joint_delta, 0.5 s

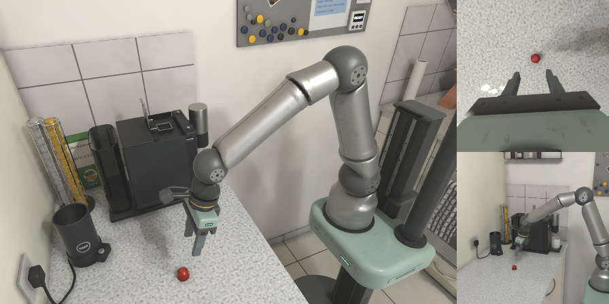R joints 0 17 1 106 0 41 1, 571 9 1035, 27 0 -96, 1 -100 0, 54. Torso joints 514. Camera 675 500 1629, -32 -77 -55, -92 39 -1

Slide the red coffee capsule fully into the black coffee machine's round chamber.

R507591498493500412491497
